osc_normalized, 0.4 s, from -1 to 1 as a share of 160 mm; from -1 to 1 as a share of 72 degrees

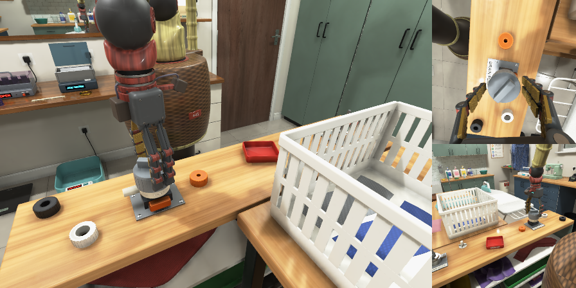R 467 -347 94, -1 0 -100, 100 -10 -1, 88. Camera 835 -527 391, -60 61 -52, 71 71 1

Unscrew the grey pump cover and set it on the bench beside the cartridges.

[0.003, 0.004, 0.002, 0.002, 0.002, -0.001, 0.34]
